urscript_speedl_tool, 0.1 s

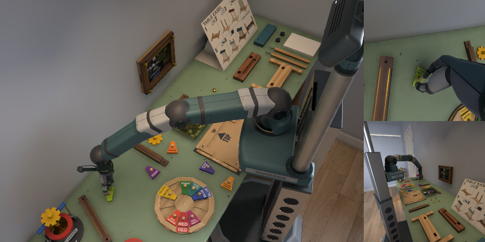R -362 1375 663, -1 80 -60, 2 60 80, 2, tips 21 34 124, 18 59 108, 6 44 74. Base. Camera 1424, -3 80 60, 100 3 0

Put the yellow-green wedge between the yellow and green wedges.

speedl(in_tool([0.000, 0.037, 0.054, 0.00, 0.00, 0.00]), a=5)
rq_move(250)
set_thumb([0.000, 0.000, 0.000])
set_index([0.000, 0.000, 0.000])
set_middle([0.000, 0.000, 0.000])
set_base([0.000, 0.000, 0.00])
